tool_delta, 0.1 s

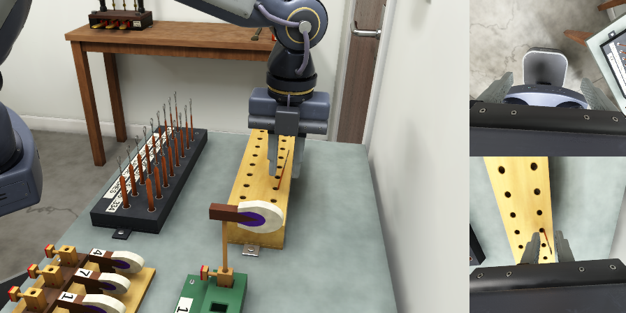R 78 332 545, 0 100 0, 98 1 -18, 24. L -317 132 962, 0 100 0, 63 0 -78, 110. Camera 417, 0 50 87, 100 0 0

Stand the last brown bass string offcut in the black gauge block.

R501500515500500500500 L500500500500500500500
